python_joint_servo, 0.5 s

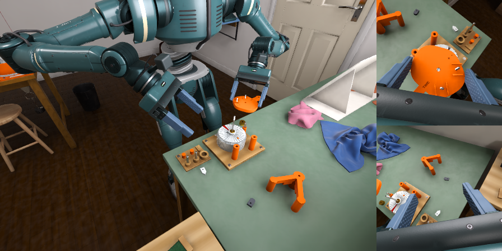R joints -4 80 -1 134 -104 43 5, 417 -237 283, 58 50 -64, 65 -76 -1, 81. L joints 21 46 -50 139 -139 66 9, 329 52 180, 34 -59 -74, -87 -49 -1, 93. Torso joints 414. Base. Camera 716 -427 570, -65 39 -65, 53 85 -3
right.servo_j([-0.069, 1.403, -0.024, 2.341, -1.809, 0.747, 0.080])
right.gripper.move(0.081)
left.servo_j([0.369, 0.794, -0.865, 2.429, -2.422, 1.158, 0.151])
left.gripper.move(0.093)
torso.move(0.414)
base.move(0.000, 0.000, 0.000)

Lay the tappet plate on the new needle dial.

left.servo_j([0.427, 0.559, -0.967, 2.296, -2.551, 1.242, 0.180])
left.gripper.move(0.083)
